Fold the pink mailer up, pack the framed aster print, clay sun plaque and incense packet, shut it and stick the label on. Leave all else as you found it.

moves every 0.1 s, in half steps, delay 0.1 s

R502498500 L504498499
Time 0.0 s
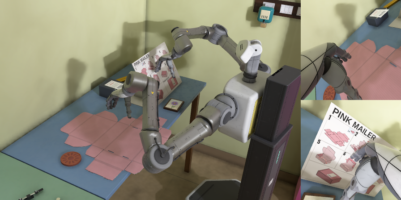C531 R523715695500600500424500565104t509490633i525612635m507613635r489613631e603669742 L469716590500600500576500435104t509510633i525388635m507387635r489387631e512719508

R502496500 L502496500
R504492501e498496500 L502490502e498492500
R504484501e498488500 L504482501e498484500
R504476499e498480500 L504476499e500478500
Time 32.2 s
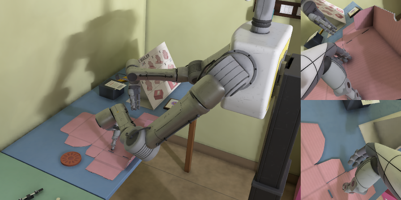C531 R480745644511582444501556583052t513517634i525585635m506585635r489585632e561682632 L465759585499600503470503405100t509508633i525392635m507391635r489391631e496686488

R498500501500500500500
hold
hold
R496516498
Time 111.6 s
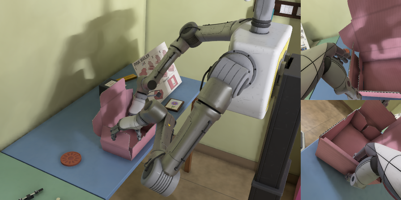C531 R488757618501599511456510411003t517541632i523560633m506560632r489560630e553642659 L478728556493596527599509493096t510505634i524390635m507394635r489393632e513692453

Rt503531485 L508522504505514533500i501502500e517500482
Rt503531485 L508522504507512532500i501502500e519504482
Rt503531485 L508522504507512532500i501503500e522506486
Rt503531485 L508522502508510533500e521506488
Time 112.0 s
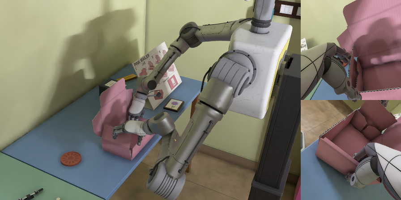C531 R488757618501599511456510411003t517541632i523560633m506560632r489560630e553642659 L479731557475592531594531485096t510505634i525391635m507394635r489393632e517693449

Rt503531485 L509522499508506533500i500503500e520508494
Rt503531485 L509524499508504533500
Rt503531485 L506522506507506529500i500503500
Rt503531485 L497516521502506518500i500502501
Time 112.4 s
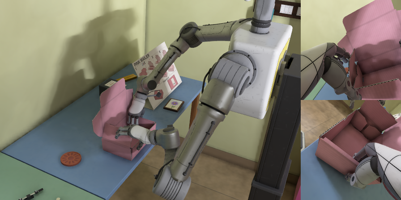C531 R488757618501599511456510411003t517541632i523560633m506560632r489560630e553642659 L481736558453579538580557482095t510505634i525393635m507394635r489393632e522695448

Rt503531485 L493510536497504507500i500502501
Rt503531485 L496508544493506493500
Rt503531485 L500508543489508481500
Rt503531485 L499508539485510474500i501502500e473496525
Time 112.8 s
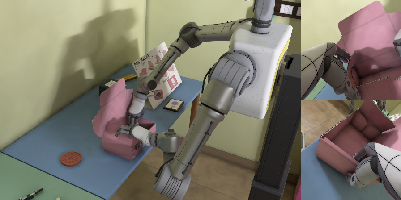C531 R488757618501599511456510411003t517541632i523560633m506560632r489560630e553642659 L480738563448575540575563479095t509505634i524395635m507394635r489393632e521697453

Rt503531485 L499510534484510472500t500493501i501503501m500502500r500504500e466490525
Rt503531485 L498512526481510472500t500491502i501504501r500507500
Rt503531485 L494514521477510472500t500492501m500502500
Rt503531485 L494514516476512475500t500493501i500503500
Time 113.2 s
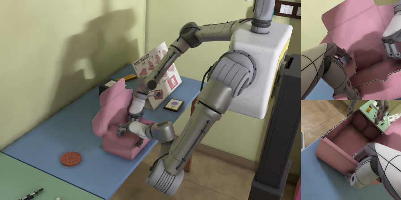C531 R488757618501599511456511411003t517541632i523560633m506560632r489560630e553642659 L481741570468589533584543466092t510505634i524397636m507395635r489397632e516696458

Rt503531485 L494514513476512475500t500494501m500501500
Rt503531485 L492514510476514478500t500495501m500502500r500501500
Rt503531485 L492514506478514481500t500497500r500502500
Rt503531485 L494508502485508488500t500498500i500499500
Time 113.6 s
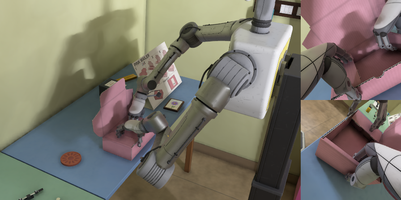C531 R488757618501599511456510411003t517541632i523560633m506560632r489560630e553642659 L481744572487597519585521452088t510503634i524400636m507397635r489399631e507692463

Rt503531485 L496504498t500499500i500498500m500499500
Rt503531485
Rt503531485 Lt500499500
Rt503531485 Lt499500500i500499499
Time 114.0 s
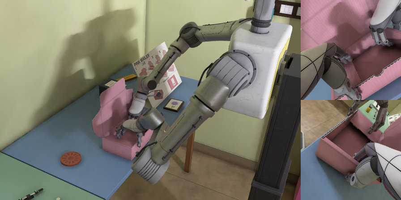C531 R488757618501599511456510411003t517541632i523560633m506560632r489560630e553642659 L481745572492599513584513448090t510504634i524398636m507396635r489400631e504690465

Rt503531485
Rt503531485 L496500498494506494500e477484501
Rt503531485 L496496493487516487500t500499500r500502500
Rt503531485 L496494493482522483500
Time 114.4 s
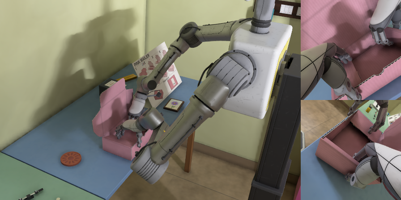C531 R488757618501599511456510411003t517541632i523560633m506560632r489560630e553642659 L480745572493599511584512446091t510504634i525398635m507396635r489400631e502688465

Rt503531485 L494492492479524483500i500497500m500498500r500493500
Rt503531485 L496492491479524483500i500501500m500501500r500502500
Rt503531485 L494492492479524483500i500498500m500498500r500494500
Rt503531485 L494492492479524483500t500501500i500498500r499495500
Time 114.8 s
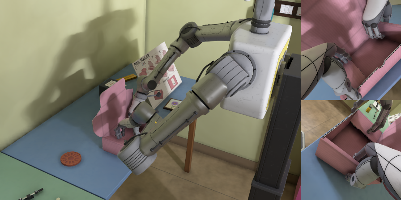C531 R488757618501599511456510411003t517541632i523560633m506560632r489560630e553642659 L480743569505600497573494432091t510503634i525396635m507395635r489397631e491679466

Rt503531485 L496492491479522483500i500499500m500501500r499496500
Rt503531485 L493494493484524487500t500499500i500502500m500501500r499500500
Rt503531485 L488500496492530496500t500494501i500505501m500502500
Rt503531485 L485504496498532501500t500487501i500508501m500503500e478466503
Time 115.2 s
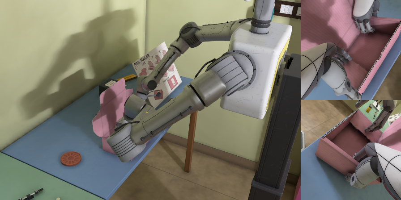C531 R488757618501599511456510411003t517541632i523560633m506560632r489560630e553642659 L479741567514597481558476422092t510504634i525396635m507396635r489394631e483670469

Rt503531485 L484506494499534503500t500502499i500501500m500501500r500501500e480468499
Rt503531485 L482506495499534503500t500502499m500502500r500502500
Rt503531485 L483506497501534504500t499503499i500499499
Rt503531485 L483506497502534503500t500494500i500503500m500503500
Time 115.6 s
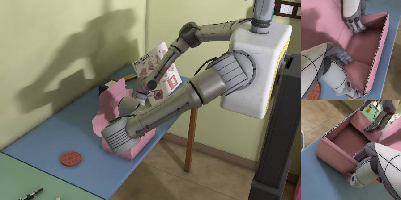C531 R488757618501599511456510411003t517541632i523560633m506560632r489560630e553642659 L476742566507597477540476411083t511499634i525400636m507398635r489397631e479663469

Rt503531485 L484508494502534503500t500501500i500501500m500501500r499501500
Rt503531485 L484508494501532504500t500498500i500501500m500502500r500503500
Rt503531485 L484508494501532504500t500497500i500503500r500505500
Rt503531485 L483506497502532503500t501485500i500509500m499504500
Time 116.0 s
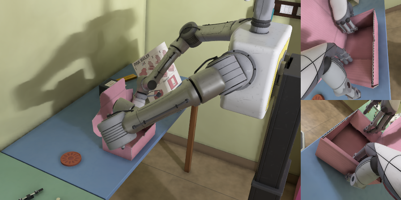C531 R488757618501599511456510411003t517541632i523560633m506560632r489560630e553642659 L472744564497598478513479403082t511498634i525401635m507400635r489399631e476658469

Rt503531485 L484506498502530503500t501473498i499516500m499508500r500504500
Rt503531485 L486506500501526502500t501472497i499517499m499511500r500503500
Rt503531485 L488506503503524501500t499506500i501498500m499507501r500505500
Rt503531485 L489504505506522501500t497516501i501492500
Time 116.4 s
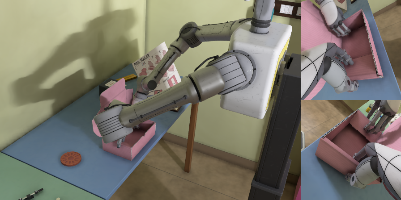C531 R488757618501599511456510411003t517541632i523560633m506560632r489560630e553642659 L469745564489598481491481402048t514475633i524416635m507406635r489405631e473653470

Rt503531485 L489506505504522502500t498512501i501495501m500505501r500507500
Rt503531485 L487506506503524501500i501500500m500504500r500503500
Rt503531485 L489506505503524501500t500500499i500500499m500503500r500501500e484468527
Rt503531485 L489506505504522502500t501497500i500502500m500502500r500502500e484468527
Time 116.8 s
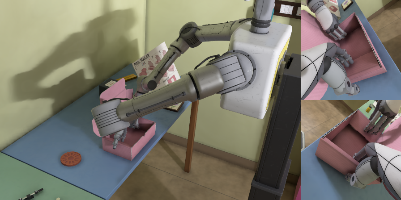C531 R488757618501599511456510411003t517541632i523560633m506560632r489560630e553642659 L467745565486598487474484405060t512488634i525411636m507412635r489411631e470648473

Rt503531485 L489506505503522501500t500496500e487472528
Rt503531485 L491504504502516499500t501487499i499508500m500504500e491480523
Rt503531485 Lt501479497i499512499m500507499e496488515
Rt503531485 L500502500500502500500t500502500i500501500m499500500
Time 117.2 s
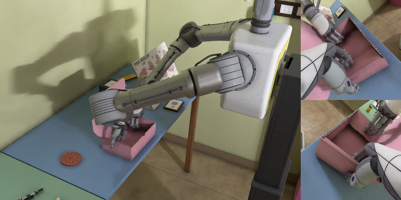C531 R488757618501599511456510411003t517541632i523560633m506560632r489560630e553642659 L464746567483598493459487410053t513482634i525413636m507413635r489413631e468642478

Rt503531485 L500502500i500498500
Rt503531485 Lt498512501i500496500
Rt503531485 Lt500502500i500499500m501500500
Rt503531485 L499504503499500498500t500497500i500501500m500501500r500503500
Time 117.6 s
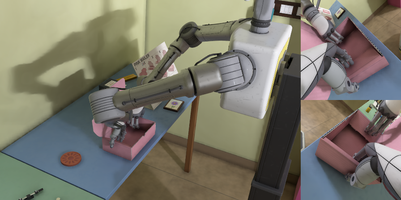C531 R488757618501599511456510411003t517541632i523560633m506560632r489560630e553642659 L464746567483598493458487410053t513484634i525414635m506414635r489413631e468641478

Rt503531485 L498506504498502497500t501490499i500505500m500503500r500505500
Rt503531485 L496506505498502494500t501481497i500510499m500505499
Rt503531485 L494506506497502492500t501484497r500504500
Rt503531485 L493506504497502492500t500492499m500504500r500503500
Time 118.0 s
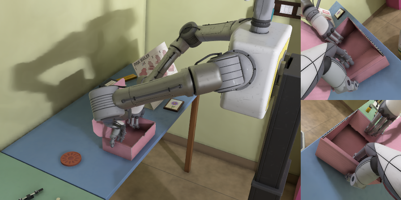C531 R488757618501599511456510411003t517541632i523560633m506560632r489560630e553642659 L464747567486599493457488410042t514475633i525417635m506416635r489417631e467640481

Rt503531485 L494506509498504494500t500492499i499507499m500503500r500505500
Rt503531485 L497506509498504494500t500490498i499507499m500503500e500502522
Rt503531485 L497506507499502496500t500487498m500504500r500504500e499500517
Rt503531485 Lt501485497i500506500e501504509
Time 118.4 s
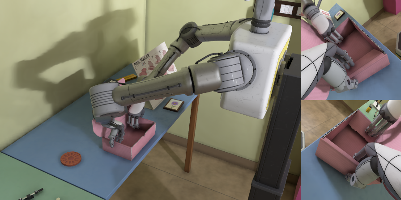C531 R488757618501599511456510411003t517541632i523560633m506560632r489560630e553642659 L463748568491599492455489412036t515474633i525422635m506421635r489422631e467639485

Rt503531485 L498504504t501484496i500506499r500502500
Rt503531485 L498504504t501482496i500507499m500504499r500502500
Rt503531485 L498506504t501481496i499508499m500505499r500502500
Rt503531485 L499506503t501481495i499508499
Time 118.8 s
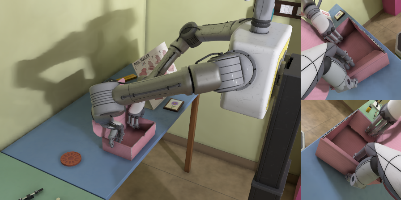C531 R488757618501599511456511411003t517541632i523560633m506560632r489560630e553642659 L463748567492599492455489412032t515472633i525424635m506422635r489425631e467639485

Rt503531485 L499504503t501481495i499509498m500505499r500502500
Rt503531485 L499504503t501480494i499510497m500505499r500503500
Rt503531485 L501504502t500480494
Rt503531485 L502506503t500479493i499509498m500504499r500502500
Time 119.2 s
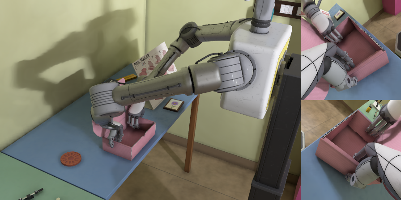C531 R488757618501599511456511411003t517541632i523560633m506560632r489560630e553642659 L462748567492599492455489412022t516467633i524429634m507428634r489428631e467639485

Rt503531485 L502506503t500479493i499509498m500504499
Rt503531485 Lt500478493i499510498r500502500
Rt503531485 L502506503t500478492i499510497m500504499
Rt503531485 Lt500477491i499511496m500504499r500502500
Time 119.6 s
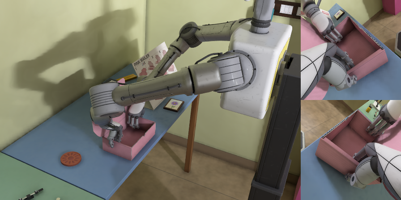C531 R488757618501599511456511411003t517541632i523560633m506560632r489560630e553642659 L461749566492599492455489412016t516463632i524432634m507431633r489430631e467639484

Rt503531485 L502506503t500476491i499512496m500505499r500502500
Rt503531485 L502510503t500475490i499513496
Rt503531485 L502516503t500474490
Rt503531485 L502522503t500473489i499514496
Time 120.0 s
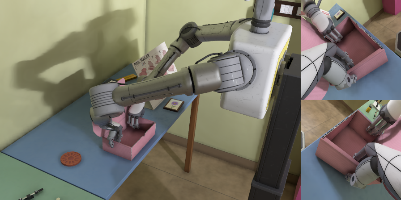C531 R488757618501599511456510411003t517541632i523560633m506560632r489560630e553642659 L461749566492599492454489412014t517462632i524432634m507431634r489432631e467640484

Rt503531485 L503528501t503472488i499515494m499506498r500505499
Rt503531485 L503528501t503471487i498516494m499506498
Rt503531485 Lt503470486m499507498
Rt503531485 Lt503468486
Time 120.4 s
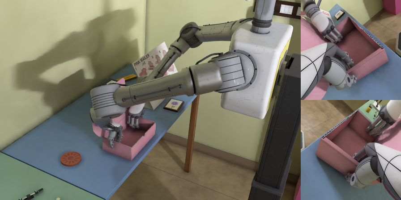C531 R488757618501599511456510411003t517541632i523560633m506560632r489560630e553642659 L461749566491599493455490412014t516463632i524434634m506432633r489434631e467641484

Rt503531485 Lt504467486i499516495
Rt503531485 Lt503469487i499515495r500502499
Rt503531485 L501520502t501484495i499507498m500503499r500501500
Rt503531485 L503510505t500499500i499500500m500501500
Rt503531485 L504508507t500499500m500499500r500499500
Rt503531485 L503510505t500499499i500499500
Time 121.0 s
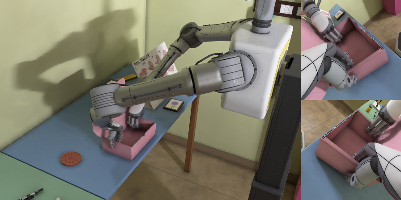C531 R488757618501599511456510411003t517541632i523560633m506560632r489560630e553642659 L462749567492599493454490412016t516466633i524434634m506434633r489435631e467641485

Rt503531485 L502512503i500498500m500498500r500498500
Rt503531485 L504518502t500498499i500498500m500498500r500498500
Rt503531485 L503524501t500500499i500495500m500495500r500496500
Rt503531485 L501526502t501497499i500498500m500498500r500498500
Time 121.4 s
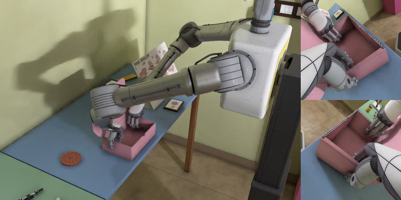C531 R488757618501599511456510411003t517541632i523560633m506560632r489560630e553642659 L462751567492599492454489412022t515469633i524431634m506431633r489433631e467642485

Rt503531485 L501520502m500499500
Rt503531485 Lt499503502i501494502m501497503r500499501
Rt503531485 L500504500502500499500t500501501i501496501m500496502
Rt503531485 Lt501488498i500504500m500500501
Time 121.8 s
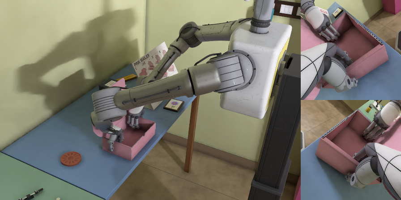C531 R488757618501599511456510411003t517541632i523560633m506560632r489560630e553642659 L462755567492599492454490412026t515470633i524428634m506428633r489430631e468645486

Rt503531485 L499502498502500499500t503472491i499515496m500507498r500504499
Rt503531485 Lt504463485i498521494m500511497r500506498
Rt503531485 L500500500502500499500t504465485m500509497r500507498
Rt503531485 Lt504465485i498519494m500509497r500506498
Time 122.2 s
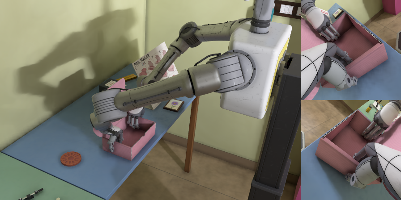C531 R488757618501599511456510411003t517541632i523560633m506560632r489560630e553642659 L462755567493600494454491412022t516467633i524429634m506429634r489430631e469646485

Rt503531485 L502500503502500499500t503466485
Rt503531485 Lt503468486i499515495r500505499
Rt503531485 L506498508502500499500t502470486
Rt503531485 L506498508503500498500t502469486i499514495m499506499
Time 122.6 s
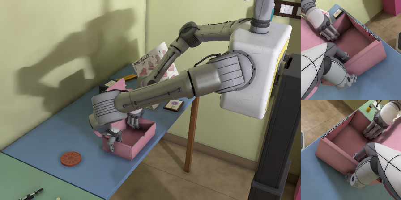C531 R488757618501599511456511411003t517540632i523560633m506560632r489560630e553642659 L461756566493600495454492412009t517461632i524436633m507435633r489435630e469646484

Rt503531485 Lt502469486i498514495r500503499
Rt503531485 Lt502468485i498514495m500505499r500502500
Rt503531485 L507498510507500496500t502469485m500505498
Rt503531485 L507498510513500494500t502469485r500502500
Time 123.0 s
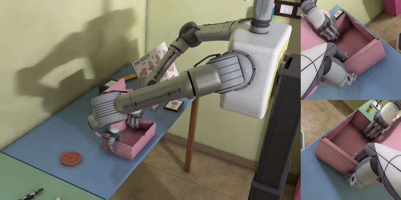C531 R488757619501599511456511411003t517540632i523560633m506560632r489560630e553642659 L461755565494600496454493411004t517459632i524439633m506438633r489438630e469647483

Rt503531485 L506500508516500492500t501469485
Rt503531485 L504500507518502491500t501469485r500503499
Rt503531485 L503498505519502489500t501469485i499511495
Rt503531485 L503498505519500489500t501469485i499512495
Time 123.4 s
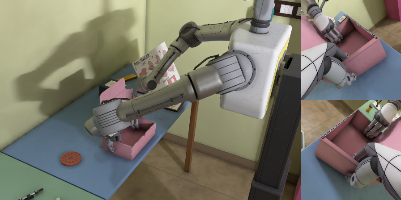C531 R488757619501599511456511411003t517540632i523560633m506560632r489560630e553642659 L461755565499600506453505412004t517459632i524439633m506439633r489438630e472653478

Rt503531485 L503498505516500492500t501470485
Rt503531485 Lt500470485r500504499
Rt503531485 L506498508503500498500t500471486m500506497
Rt503531485 Lt500471486r500505498
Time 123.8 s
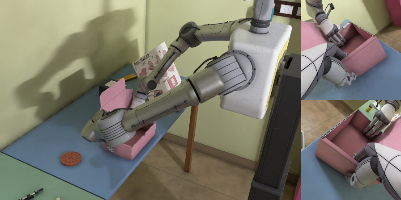C531 R488757619501599511456511411003t517540632i523560633m506560632r489560630e553642659 L461755565504599516454516413004t517458632i525438634m506438633r489438631e475659473

Rt503531485 Lt499471486
Rt503531485 Lt499471486r500506498
Rt503531485 Lt499471486r500505498
Rt503531485 Lt499472486
Rt503531485 Lt499472486r500506498
Rt503531485 L507500510494500502500t498472486e491486516
Rt503531485 L508502512486500507500t498472487e479466531
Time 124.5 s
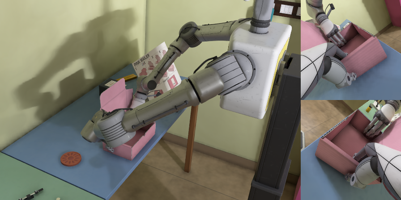C531 R488757619501599511456511411003t517540632i523560633m506560632r489560630e553642659 L461755565504599516454516413004t517458632i525438634m506438633r489438631e475659473

Rt503531485 L508504512479498512500t498472487r500505498e475458541
Rt503531485 L508506512479498512500t498472487i498512495e478462543
Rt503531485 L508508512481500511500t498472487m500506497e482466548
Rt503531485 L508512512479500509500t498471486r500505498e487470552
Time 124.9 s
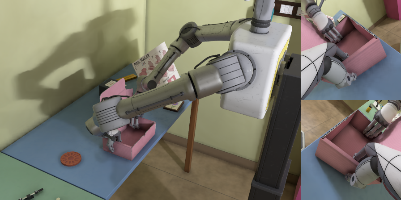C531 R488757619501599511456511411003t517540632i523560633m506560632r489560630e553642659 L461755565496600501454499411004t517459632i524439634m506438633r489439630e471650480

Rt503531485 L506516508483498507500t497471486
Rt503531485 L504520507t503469485i498513494m499504499r500502499
Rt503531485 L504524502498500501500t504469485
Rt503531485 L504528502t504468485
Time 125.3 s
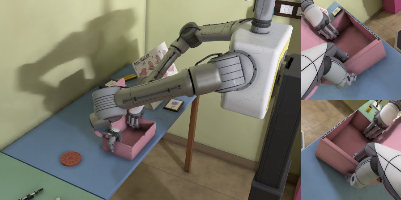C531 R488757619501599511456510411003t517540632i523560633m506560632r489560630e553642659 L461756565492599492454489412004t517459632i524440633m506439632r489440630e468644487

Rt503531485 L503530501t504468485
Rt503531485 Lt504468485
Rt503531485 Lt504468484
Rt503531485 Lt504468484
Rt503531485 Lt504468484
